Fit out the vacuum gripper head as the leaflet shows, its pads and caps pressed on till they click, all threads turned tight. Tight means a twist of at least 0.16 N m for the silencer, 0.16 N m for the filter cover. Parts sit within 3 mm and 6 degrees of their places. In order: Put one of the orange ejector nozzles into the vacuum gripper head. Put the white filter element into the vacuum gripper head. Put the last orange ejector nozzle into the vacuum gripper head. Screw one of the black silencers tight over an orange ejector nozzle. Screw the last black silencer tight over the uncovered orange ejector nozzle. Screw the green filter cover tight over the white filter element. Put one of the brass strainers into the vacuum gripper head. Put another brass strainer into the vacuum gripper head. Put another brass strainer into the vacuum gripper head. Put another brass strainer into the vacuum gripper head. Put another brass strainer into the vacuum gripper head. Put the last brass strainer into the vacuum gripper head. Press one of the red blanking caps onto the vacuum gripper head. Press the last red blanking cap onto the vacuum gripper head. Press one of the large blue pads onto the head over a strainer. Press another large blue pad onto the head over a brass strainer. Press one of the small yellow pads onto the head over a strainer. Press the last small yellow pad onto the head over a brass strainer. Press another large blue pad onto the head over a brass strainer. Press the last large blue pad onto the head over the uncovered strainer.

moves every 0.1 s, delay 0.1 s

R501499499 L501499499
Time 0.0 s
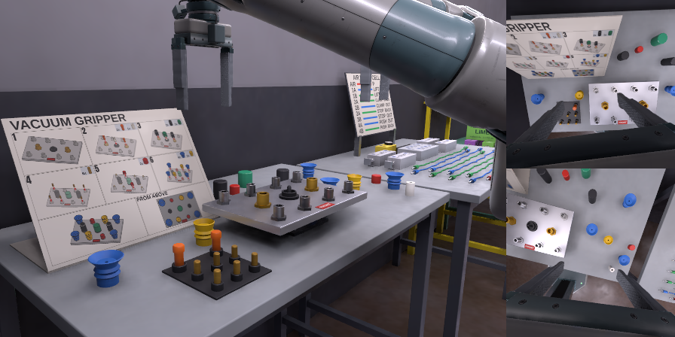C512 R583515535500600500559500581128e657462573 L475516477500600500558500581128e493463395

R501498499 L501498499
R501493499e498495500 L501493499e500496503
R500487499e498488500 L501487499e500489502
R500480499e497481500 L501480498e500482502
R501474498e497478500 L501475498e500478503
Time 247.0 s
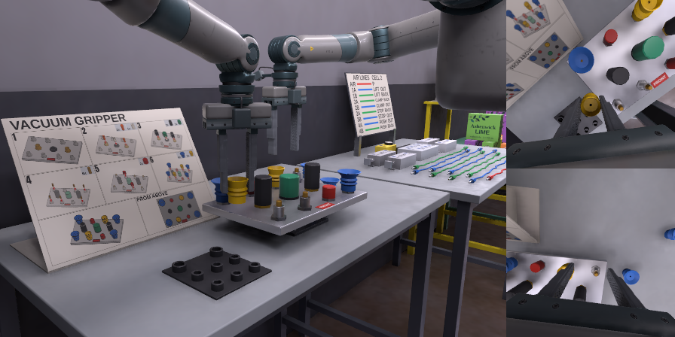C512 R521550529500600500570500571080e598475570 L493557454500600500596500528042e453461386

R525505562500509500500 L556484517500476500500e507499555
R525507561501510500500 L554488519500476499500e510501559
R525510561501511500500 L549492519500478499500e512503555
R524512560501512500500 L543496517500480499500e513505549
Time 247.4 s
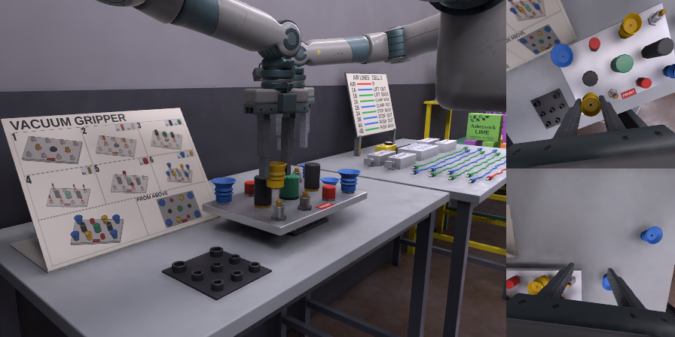C512 R530551554500600499578500563080e613475575 L514549461499600500582500558042e455460405

R524514560501512500500 L534502514500485499500
R524514559501511500500 L525504511500490500500
R523516558501510500500 L514508506
R523518557501509500500 L507511502
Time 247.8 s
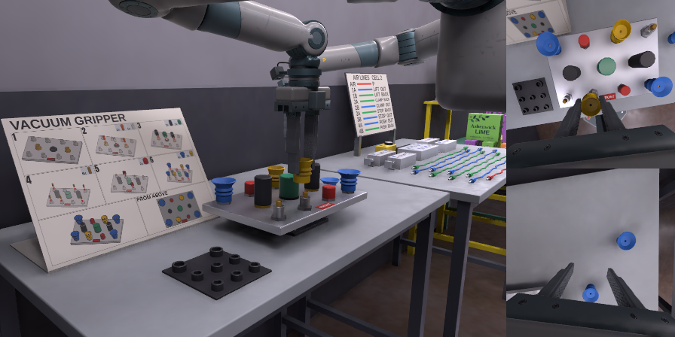C512 R538556576500600500586500551080e623476577 L527549467500600500568500573042e460463420

R522519553501508500500 L502510499
R519518547501507500500 L500507498501500499500
R515517537501505500500
R511516528501504500500
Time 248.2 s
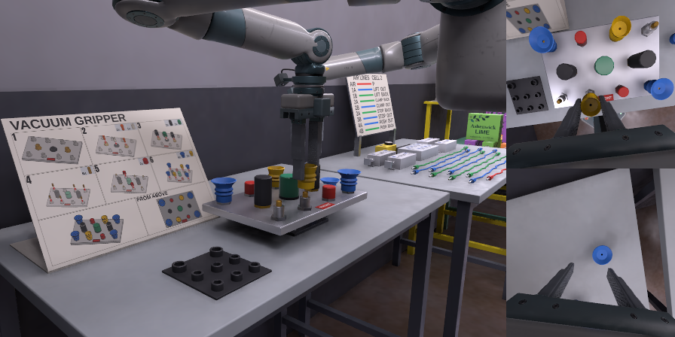C512 R546563596500600499591500542080e627479577 L529553468500600500567500574042e461466422

R507513516501503500500 L500500499
R503510507
hold
R500502499
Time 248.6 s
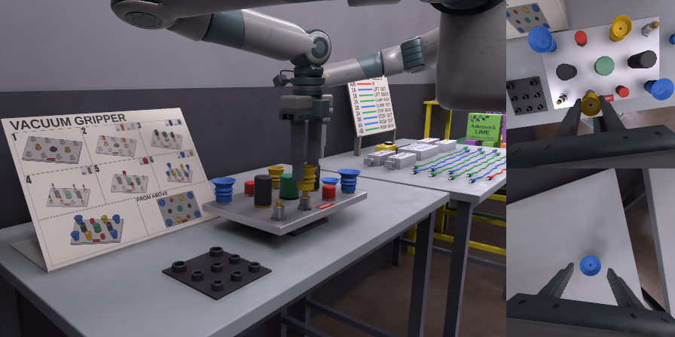C512 R549569604500600499593500538080e627482577 L529553468500600500567500574042e460466422

hold
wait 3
R499498497 L500500498
hold
L500500497
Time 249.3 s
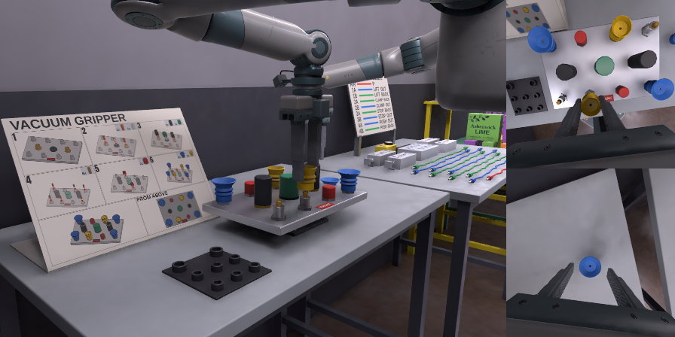C512 R549570604500600500593500538080e627482577 L529553468500600500567500574042e460466422

hold
L500499498
hold
hold
L500503499
